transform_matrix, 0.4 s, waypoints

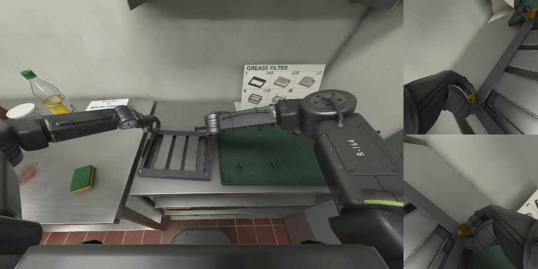R 569 -42 54, 4 -1 -100, 99 -10 4, 20, tips 13 24 104, 20 61 106, 5 51 103, -8 36 47, -18 35 43. L 586 237 55, 3 -1 -100, -93 38 -4, 20, tips 16 -24 104, 19 -54 103, 6 -59 105, -8 -36 47, -18 -35 43. Base. Head 0 50. Camera 131 1 571, 63 0 -77, 0 -100 0
right matrix: 0.101 0.994 0.040 0.569 0.995 -0.101 -0.006 -0.042 -0.002 0.040 -0.999 0.054; gripper: 0.020; thumb: 0.013 0.024 0.104; index: 0.020 0.061 0.106; middle: 0.005 0.051 0.103; ring: -0.008 0.036 0.047; little: -0.018 0.035 0.043
left matrix: -0.378 -0.925 0.032 0.586 -0.926 0.377 -0.015 0.237 0.001 -0.036 -0.999 0.055; gripper: 0.020; thumb: 0.016 -0.024 0.104; index: 0.019 -0.054 0.103; middle: 0.006 -0.059 0.105; ring: -0.008 -0.036 0.047; little: -0.018 -0.035 0.043
base: 0.000 0.000 0.000
head: 0.000 0.880

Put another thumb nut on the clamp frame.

right matrix: 0.084 0.996 0.030 0.567 0.996 -0.084 -0.006 -0.044 -0.004 0.030 -1.000 0.086; gripper: 0.042; thumb: 0.013 0.012 0.104; index: 0.020 0.068 0.105; middle: 0.005 0.066 0.105; ring: -0.008 0.034 0.052; little: -0.018 0.033 0.048
left matrix: -0.394 -0.918 0.040 0.583 -0.919 0.394 -0.008 0.236 -0.008 -0.039 -0.999 0.087; gripper: 0.042; thumb: 0.013 -0.012 0.104; index: 0.020 -0.066 0.105; middle: 0.005 -0.067 0.106; ring: -0.008 -0.034 0.053; little: -0.018 -0.033 0.048
base: 0.000 0.000 -0.001
